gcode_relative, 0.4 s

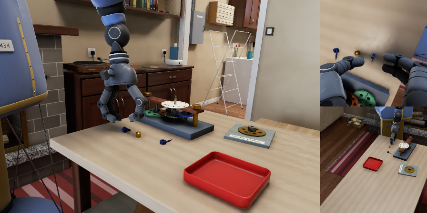R 622 -132 36, 15 -18 -97, -92 34 -20, 45, tips 0 -34 159, 15 33 160, -15 33 160. Camera 845 -823 278, -15 95 -26, 98 17 4

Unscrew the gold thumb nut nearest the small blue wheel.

G91 G1 X-0.7 Y-0.5 Z-1.1 A6.9 B4.0 C-13.2 S44.3
